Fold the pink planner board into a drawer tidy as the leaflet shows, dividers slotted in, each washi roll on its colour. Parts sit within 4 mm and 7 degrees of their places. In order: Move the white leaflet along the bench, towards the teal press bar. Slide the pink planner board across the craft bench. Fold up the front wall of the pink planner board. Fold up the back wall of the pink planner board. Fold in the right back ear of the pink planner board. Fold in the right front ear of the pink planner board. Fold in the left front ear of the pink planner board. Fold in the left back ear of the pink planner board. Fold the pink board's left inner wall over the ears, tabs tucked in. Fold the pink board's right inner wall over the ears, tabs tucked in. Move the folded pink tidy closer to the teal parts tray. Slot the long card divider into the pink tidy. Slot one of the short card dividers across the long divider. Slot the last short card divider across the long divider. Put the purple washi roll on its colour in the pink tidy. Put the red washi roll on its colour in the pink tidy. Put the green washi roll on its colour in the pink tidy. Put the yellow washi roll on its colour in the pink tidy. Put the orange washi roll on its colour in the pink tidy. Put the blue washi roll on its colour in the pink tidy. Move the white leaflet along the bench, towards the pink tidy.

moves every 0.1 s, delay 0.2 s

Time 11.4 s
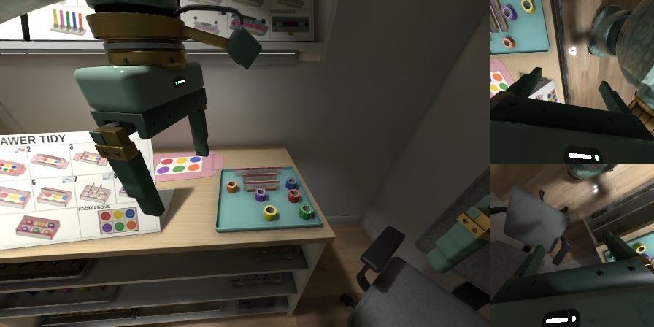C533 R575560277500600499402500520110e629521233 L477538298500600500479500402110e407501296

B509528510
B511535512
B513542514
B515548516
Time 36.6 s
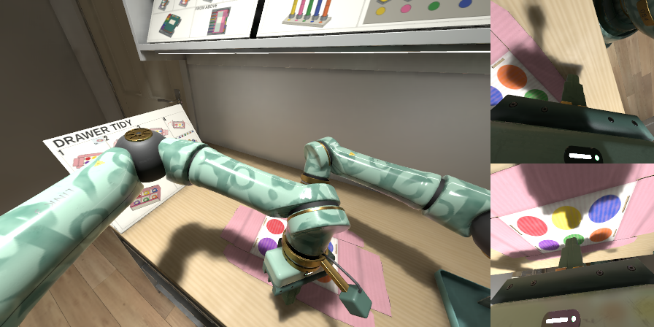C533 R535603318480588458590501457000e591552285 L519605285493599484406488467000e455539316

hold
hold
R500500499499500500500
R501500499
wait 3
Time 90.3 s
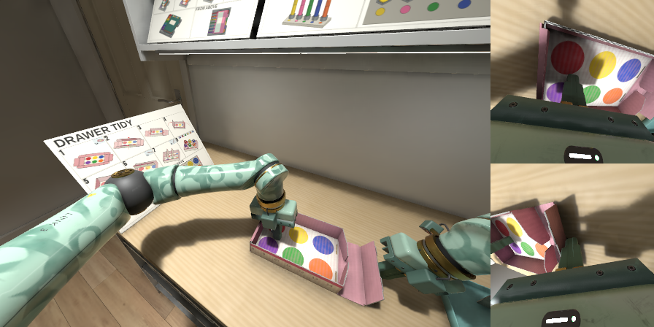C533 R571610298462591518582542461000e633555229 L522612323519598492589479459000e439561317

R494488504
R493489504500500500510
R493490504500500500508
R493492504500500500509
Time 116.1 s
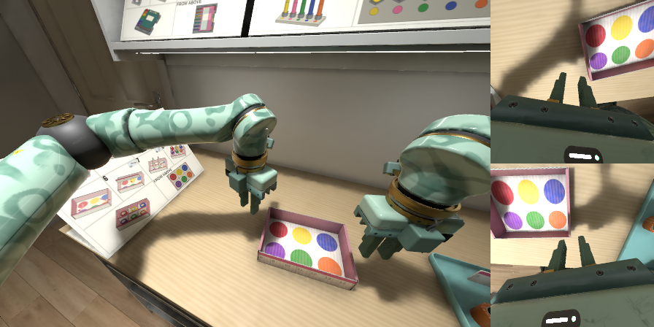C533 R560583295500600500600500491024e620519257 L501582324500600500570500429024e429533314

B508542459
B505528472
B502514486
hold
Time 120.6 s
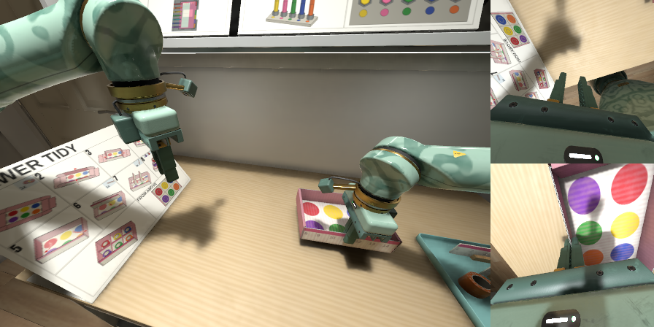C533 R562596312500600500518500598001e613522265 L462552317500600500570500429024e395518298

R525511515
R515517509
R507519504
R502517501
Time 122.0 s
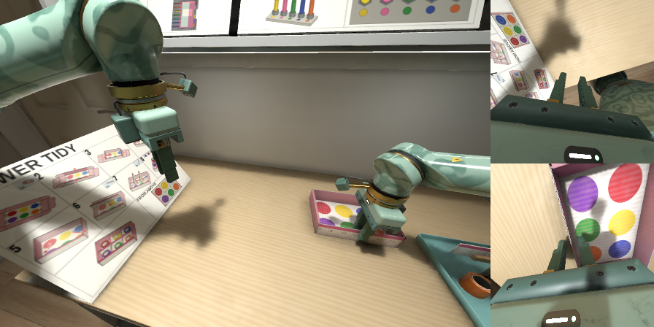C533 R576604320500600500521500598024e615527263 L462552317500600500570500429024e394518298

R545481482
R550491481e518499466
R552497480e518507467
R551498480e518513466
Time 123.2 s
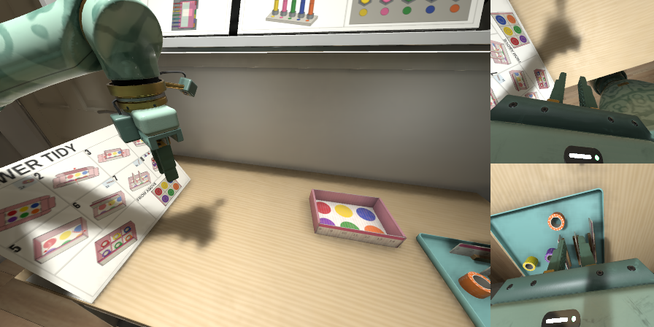C533 R635588297499600500521500598024e633533226 L462551317500600500570500429024e395518298

R530502488
R523502490
R513501494
hold
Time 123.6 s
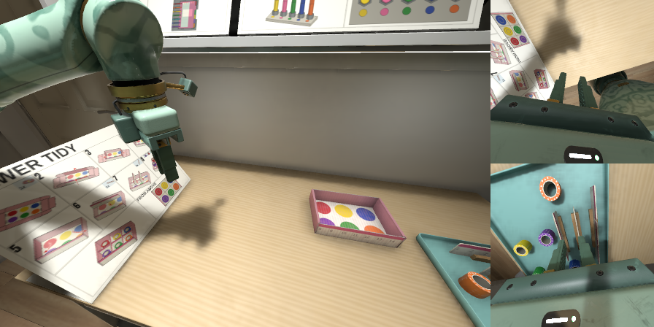C533 R650589292499600500521500598024e634535222 L462551317500600500570500429024e395518298

hold
hold
hold
hold
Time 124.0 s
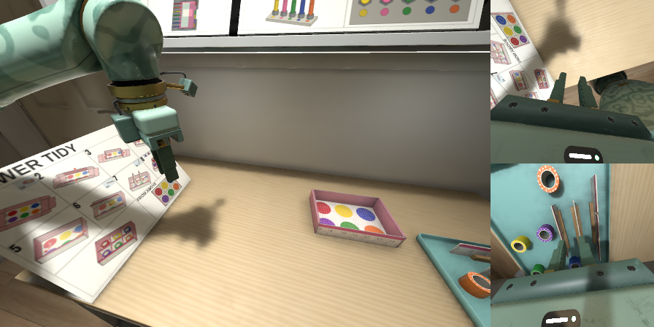C533 R652590291500600500521500598024e634536221 L462551317500600500570500429024e395518298

hold
R504505514
R507512527
R508517531500501500500
R508519528
R505521519
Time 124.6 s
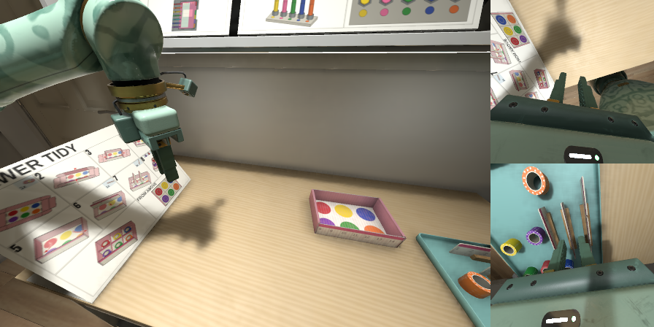C533 R653592297500600500521500598024e633535228 L462551317500600500570500429024e395518298

R502522510
R501519504
R501515501
R500508500
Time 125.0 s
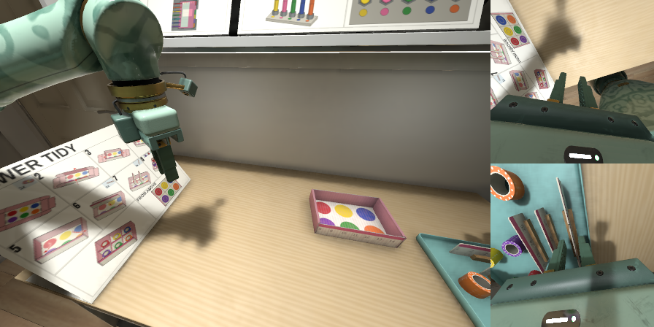C533 R656603306500600499522501598024e631537239 L462551317500600500570500429024e395518298

hold
R500500499
R500500499500500500476
hold
hold
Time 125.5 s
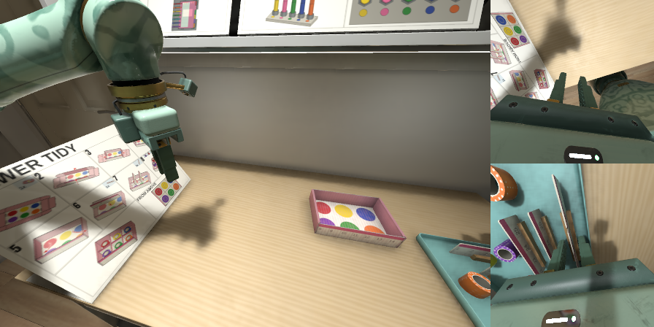C533 R656606306500600500522500598024e631538239 L462551317500600500570500429024e395518298

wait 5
R500499499
hold
R500499499
hold
hold
R500477499
R498457500
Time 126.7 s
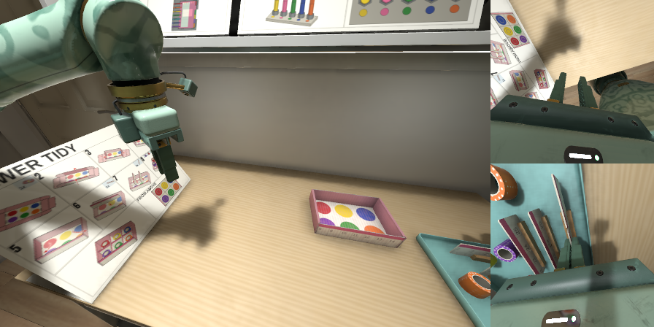C533 R656606306500600500522500598001e631538239 L462551317500600500570500429024e395518298

R486456504500502500500
R474468510500504500500
R464483515500504500500
R457495517499504500500
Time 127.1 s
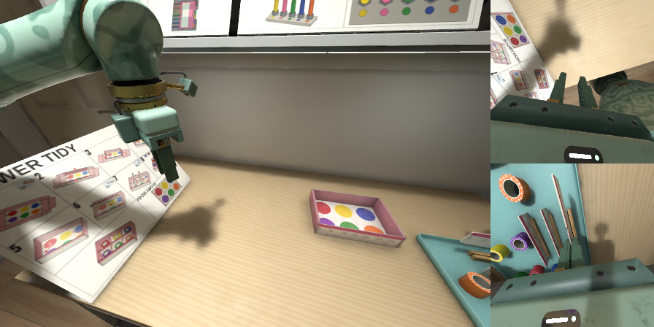C533 R654593307500600500523500597001e631533238 L462551317500600500570500429024e395518298

R453500519499504500500
R452501519500504501500
R453501519500504501500
R453501519500504501500
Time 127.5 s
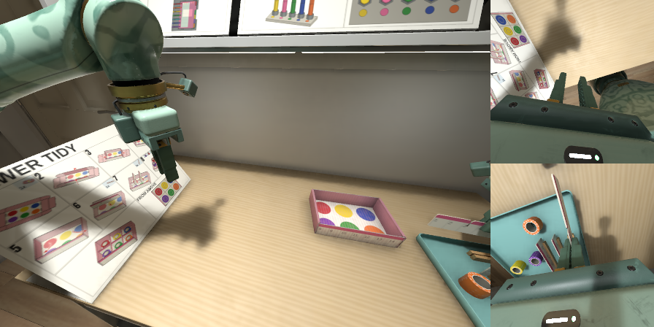C533 R636589314501600499529501596001e629531243 L462551317500600500570500429024e395518298

R453501519500504500500
R453501518500505500500
R452501518500505501500
R453501519501504501500
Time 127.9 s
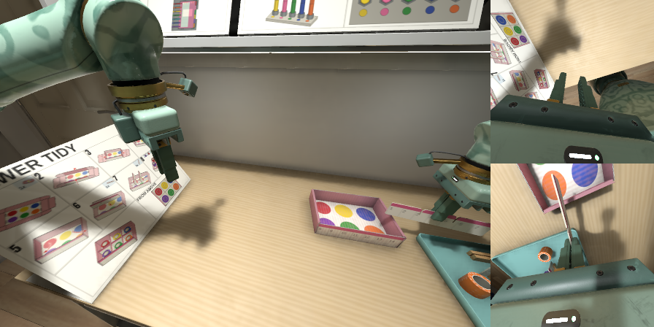C533 R616589322500600499535501594001e624530251 L462551317500600500570500429024e395518298

R456501518501503500500
R460500516500502500500
R465500514500501501500
R469500512
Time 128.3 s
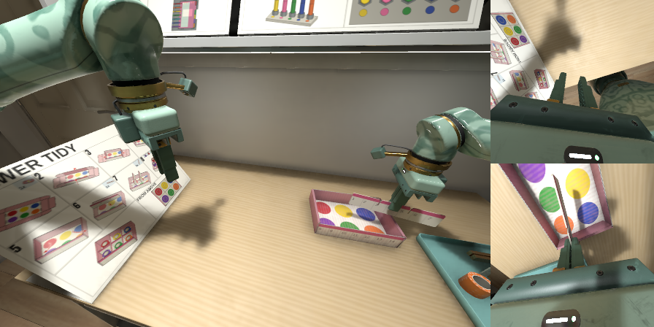C533 R596590330500600499541501591001e617530262 L462551317500600500570500429024e395518298

R474501509
R480500507
R489499504
R496499501
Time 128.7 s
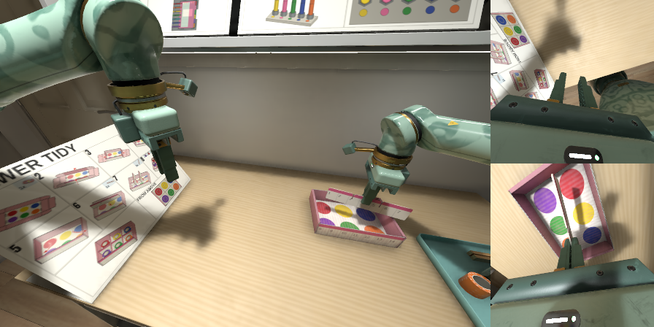C533 R582591336500600498542501591001e610530270 L462551317500600500570500429024e395518298

hold
hold
hold
hold
hold
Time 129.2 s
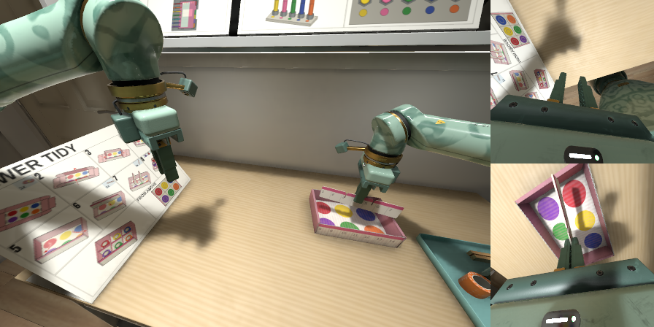C533 R579590337500600499542501591001e608530272 L462551317500600500570500429024e395518298

R500505501
R499511501501500499500
R499515501
R500516500501499500500
R500515499501494500500
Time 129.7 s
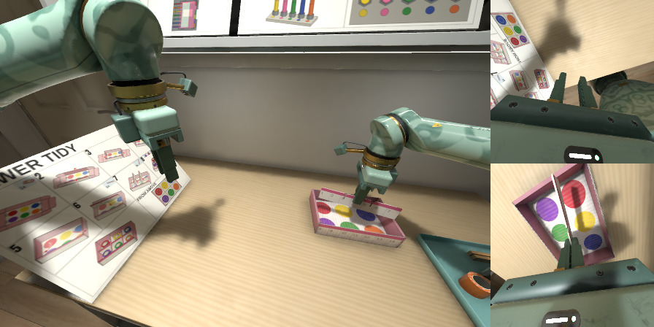C533 R579592338500600499542501591001e608531272 L462551317500600500570500429024e395518298

R500514499500488500500
R500514500500485500500
R500514500500486500500
R500514499500491500500
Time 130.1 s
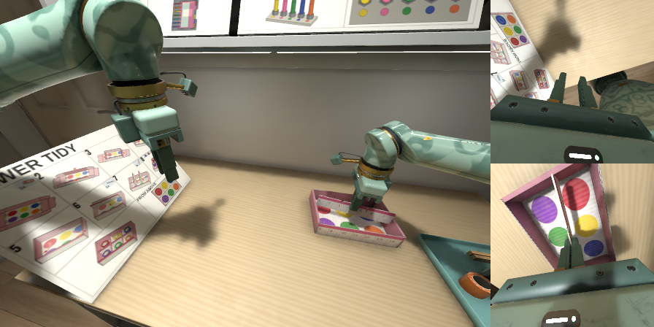C533 R579600337500600500534500594001e609535273 L462551317500600500570500429024e395518298

R500513499
R500508499
hold
hold
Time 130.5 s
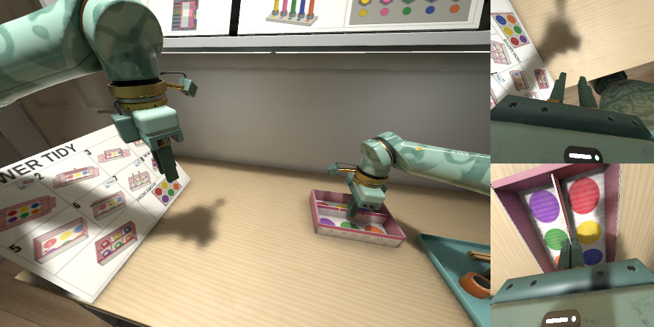C533 R579605338500600500520500598001e609538273 L462551317500600500570500429024e395518298

R500502500500500500515
hold
hold
hold
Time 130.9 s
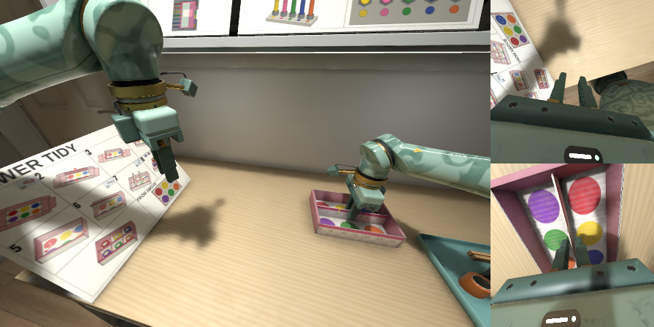C533 R579607338500600500520500598016e609538273 L462551317500600500570500429024e395518298

R500496499
R500486499
R501475498
R507464493
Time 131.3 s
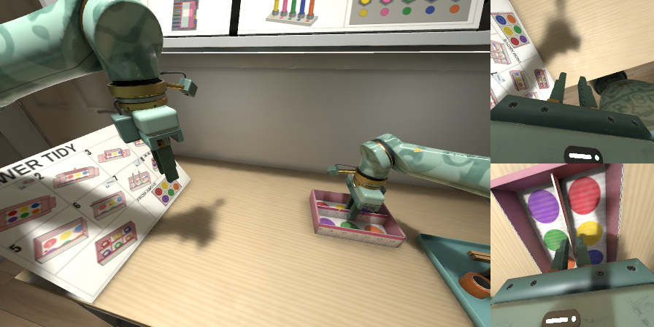C533 R579606337500600500520500598016e609538273 L462551317500600500570500429024e395518298

R515460486500500500503
R527469476
R536483467500501500504
R540493463
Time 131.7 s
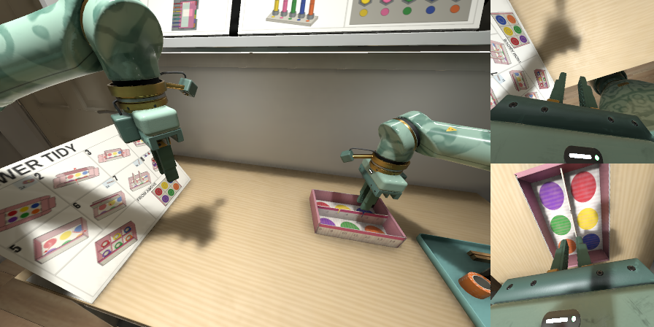C533 R584591334500600501520499598019e612531269 L462551317500600500570500429024e395518298

R541497463
R541498463
R541499463499500500504
R542500462
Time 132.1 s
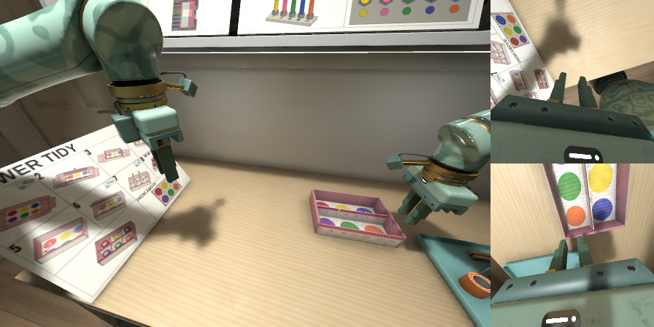C533 R601588318500600501521499598020e624529252 L462551317500600500570500429024e395518298

R542501462
R542501462499501499500
R541501463
R539501465
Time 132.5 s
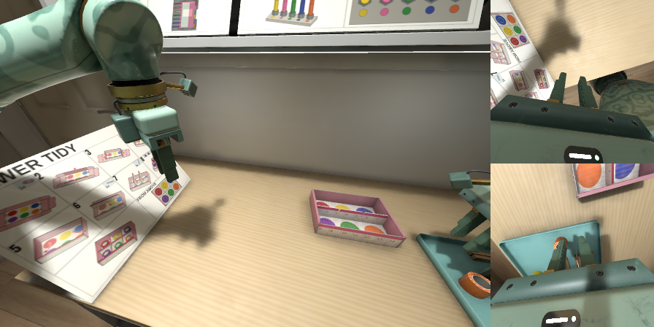C533 R616588304499600501521499598024e632532233 L462551317500600500570500429024e395518298

R537502467
R533503469
R529503474
R524502479
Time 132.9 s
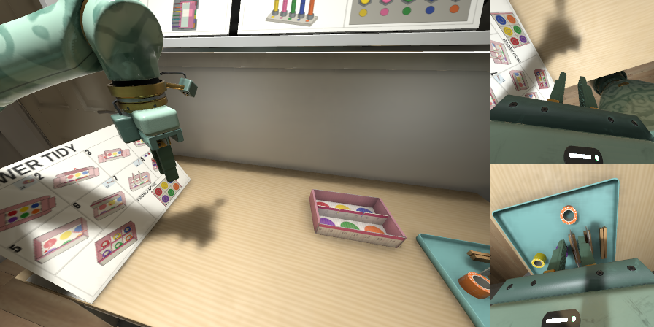C533 R635589288500600501522499598024e635539217 L462551317500600500570500429024e395518298

R519501483
R511501489
hold
hold
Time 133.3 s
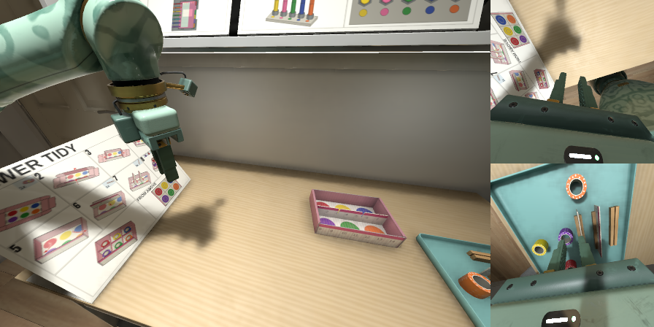C533 R644589280500600501522499598024e635543209 L462551317500600500570500429024e395518298

hold
hold
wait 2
R503505515
R506511530
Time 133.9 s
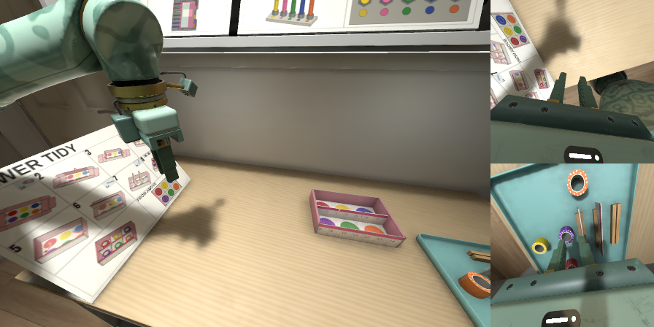C533 R644590279500600500522500598024e635544208 L462551317500600500570500429024e395518298

R506515535500501500500e500484534
R506517532e498487532
R504520522
R503523512
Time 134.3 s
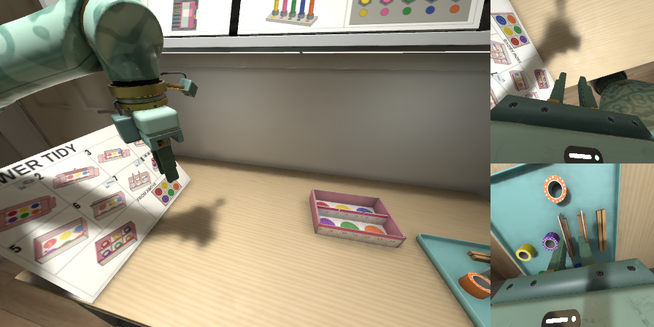C533 R647595291500600499522501597024e635539218 L462552317500600500570500429024e395518298

R501521506
R501516502
R500508500
R500502499
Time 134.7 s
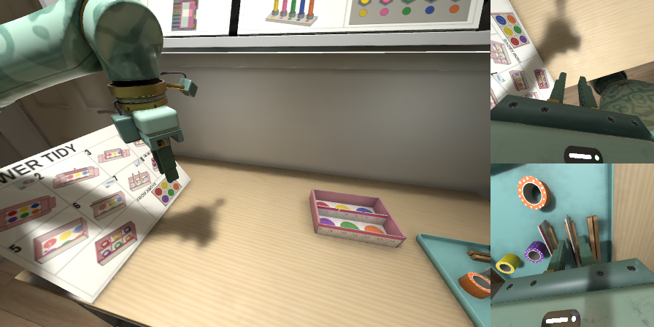C533 R648604296500600500523500597024e634539226 L462551317500600500570500429024e395518298

hold
R500500499500500500476
hold
hold
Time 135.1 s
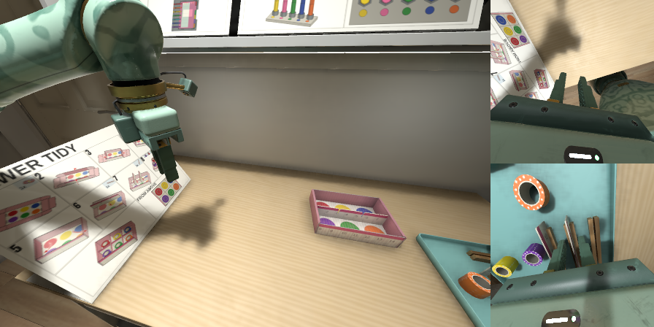C533 R648606296500600500523500597024e634539226 L462551317500600500570500429024e395518298

hold
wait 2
R499478500
R499458500500502500500
R496458501500509500500
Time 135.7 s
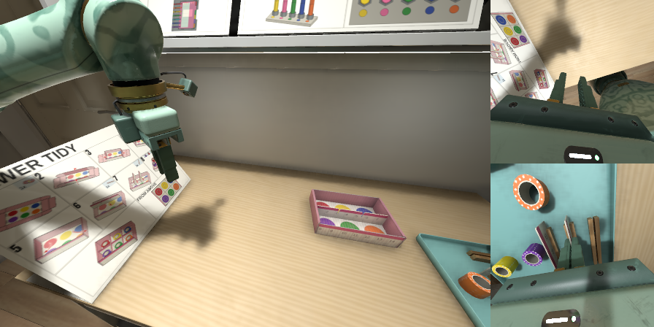C533 R648606296500600500523500597001e634539226 L462551317500600500570500429024e395518298

R492470504500516500500
R485483510500518500500
R479492514500518500500
R477498514500518500500
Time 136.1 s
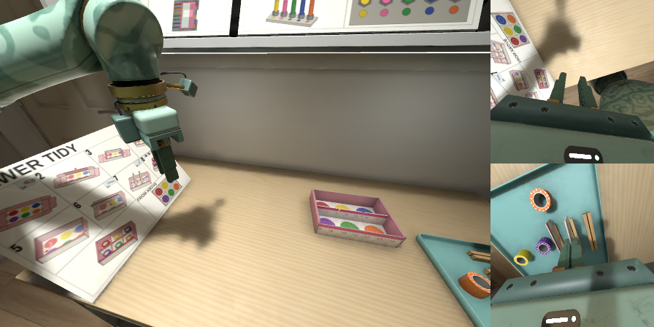C533 R646590297500600500535500594001e634535226 L462551317500600500570500429024e395518298

R476500515500518501500
R476501515500518501500
R476500515500518500500
R476500514501518500500e496495515
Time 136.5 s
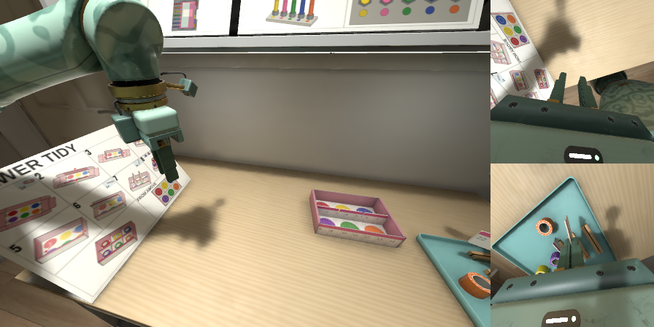C533 R638589302500600500556500583001e632534231 L462551317500600500570500429024e395518298

R476501514501518500500
R476500515501518500500
R476501515500518501500
R477501515500518501500
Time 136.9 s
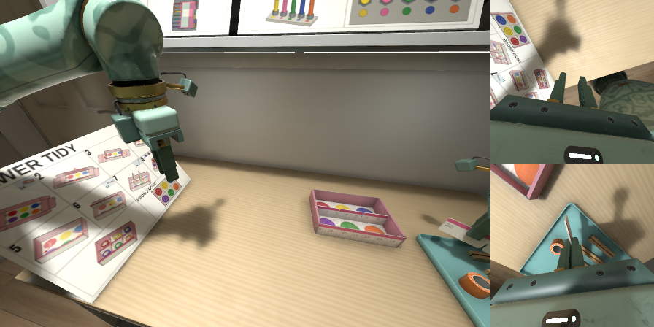C533 R627589310500600500579500562001e630532238 L462551317500600500570500429024e395518298

R477501514501518500500
R477500514501518500500
R476500515500518500500
R476501515500518500500
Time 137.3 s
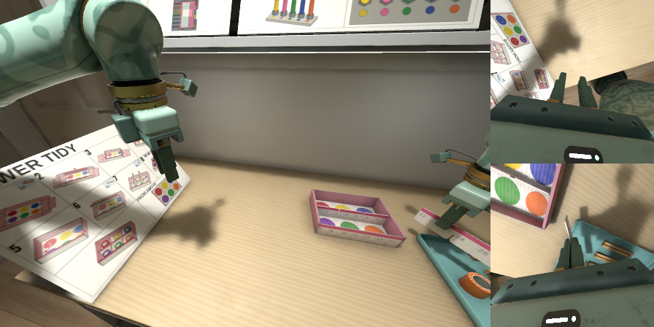C533 R616590316500600500593500538001e628532245 L462551317500600500570500429024e395518298

R476501515501518500500
R477501514501518501500
R477500514500518501500
R476500515500518500500
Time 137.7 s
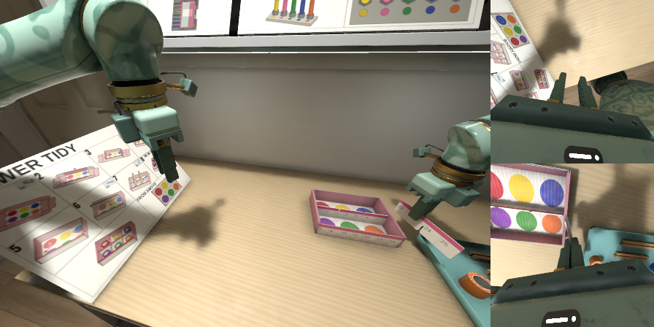C533 R606590323501600500599499511001e624532253 L462551317500600500570500429024e395518298

R476501515501518500500
R476501514501518500500
R476501514500518500500
R475500516500515500500
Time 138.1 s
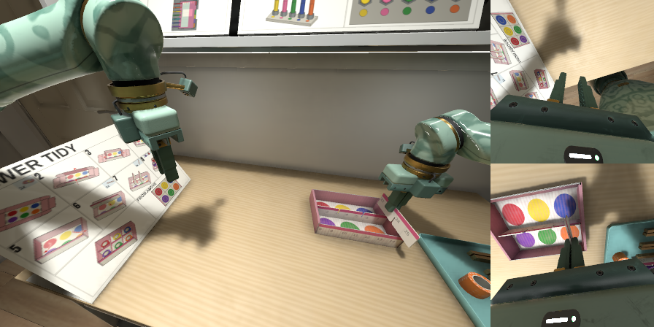C533 R596591330500600500599500484001e619533261 L462551317500600500570500429024e395518298

R473501517500512500500
R472501517501507500500
R472500518
R475500516
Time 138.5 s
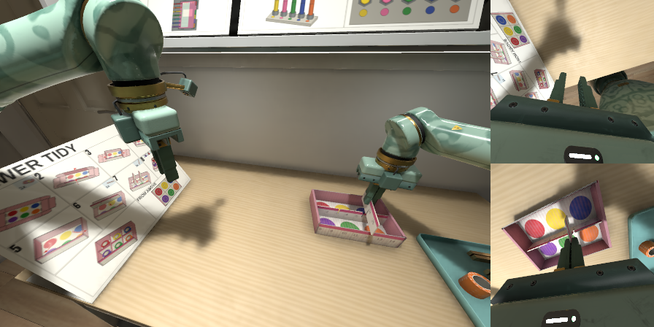C533 R585592337501600499592499461001e611534270 L462551317500600500570500429024e395518298

R480501512
R489500506
hold
R500499500
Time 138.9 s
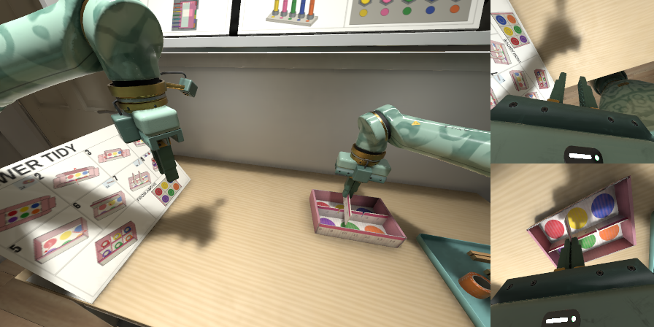C533 R574592344501600500591499459001e603534278 L462551317500600500570500429024e395518298

hold
hold
hold
hold
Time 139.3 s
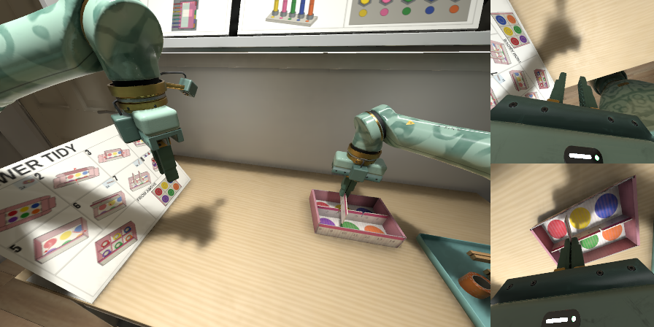C533 R573592344501600500591499460001e602534278 L462551317500600500570500429024e395518298

R500503499500500501500
R500507500
R500506500
hold
hold
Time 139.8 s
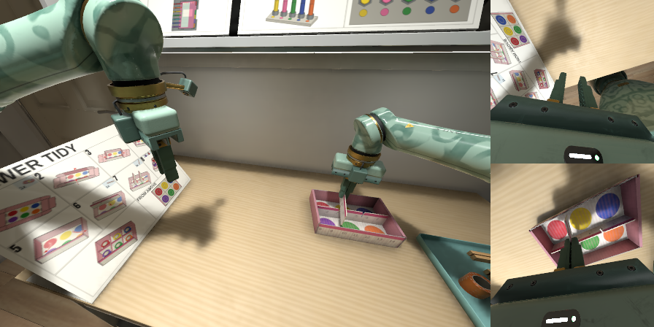C533 R573594344500600500591500460001e602535278 L462551317500600500570500429024e395518298

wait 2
R500502500
R500505500499500500500
R500506499
R500506499500498499500
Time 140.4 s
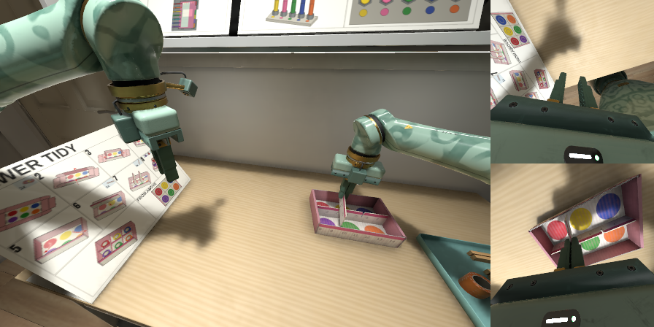C533 R573595345500600500591500460001e602536278 L462551317500600500570500429024e395518298

R499509500500494499500
R498512500500489500500
R498514500500487500500
R498514500500487500500
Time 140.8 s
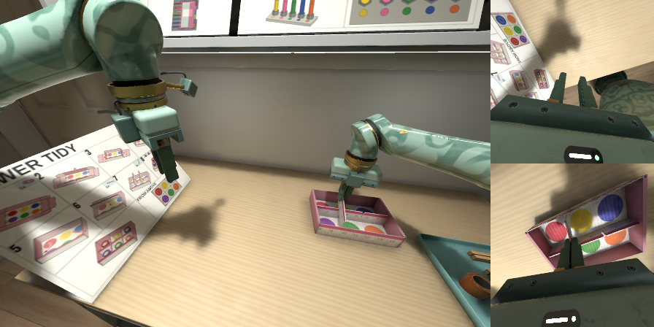C533 R573598345501600499593499463001e601538279 L462551317500600500570500429024e395518298

R498513500500492500500
R499513500
R500508500
R500502500501500500500
